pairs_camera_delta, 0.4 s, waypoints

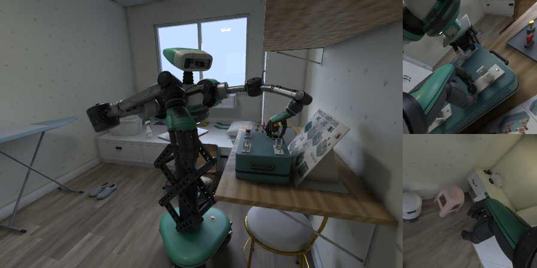R -34 57 552, 5 95 30, 34 27 -90, 42, tips 15 18 125, 21 75 125, 4 76 125, -12 76 122, -28 78 109. L 385 6 998, 3 95 30, 92 9 -38, 32, tips 15 -23 124, 24 -70 126, 6 -70 125, -10 -40 66, -22 -40 59. Base. Camera 1336, -4 -95 -30

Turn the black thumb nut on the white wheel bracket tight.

R: position x=+0 y=-1 z=+0 grip=+1 thumb thumb_x=+0 thumb_y=+0 thumb_z=-1 index index_x=+0 index_y=+0 index_z=+0 middle middle_x=+0 middle_y=+0 middle_z=+0 ring ring_x=+0 ring_y=+0 ring_z=+0 little little_x=+0 little_y=+0 little_z=+0 | L: position x=+0 y=-1 z=+0 rotation rx=-1.6 ry=-41.1 rz=-12.7 grip=+1 thumb thumb_x=+0 thumb_y=+0 thumb_z=+0 index index_x=+0 index_y=+0 index_z=+0 middle middle_x=+0 middle_y=+0 middle_z=+0 ring ring_x=+0 ring_y=+0 ring_z=+0 little little_x=+0 little_y=+0 little_z=+0 | base forward=+0 left=+0 turn_left=+0.0
